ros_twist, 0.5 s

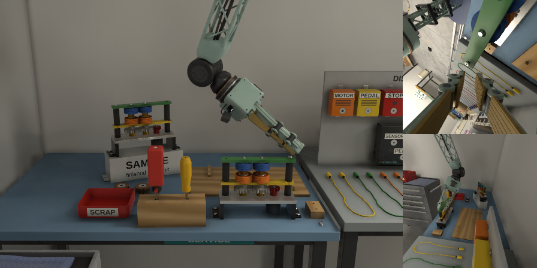R 658 35 176, -53 -57 -63, 84 -30 -44, 24. Camera -236 840 563, 84 -47 -29, -49 -87 0

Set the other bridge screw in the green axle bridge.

twist: {linear: {x: -0.006, y: -0.041, z: -0.025}, angular: {x: 0.56, y: 0.00, z: 0.40}}
gripper: {position: 0.018}
